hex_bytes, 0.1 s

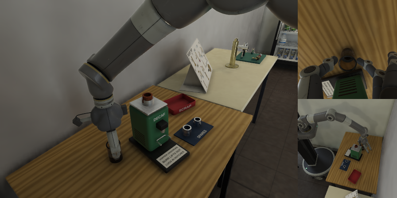R -154 482 501, 0 100 0, -34 0 94, 56, tips 0 -41 176, 30 118 162, 0 39 178, -30 122 160. Camera 544, -3 51 86, 100 6 0

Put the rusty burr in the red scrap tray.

8088017757F881C81CA1E8008177FF8008117F78007EE8008008107F4
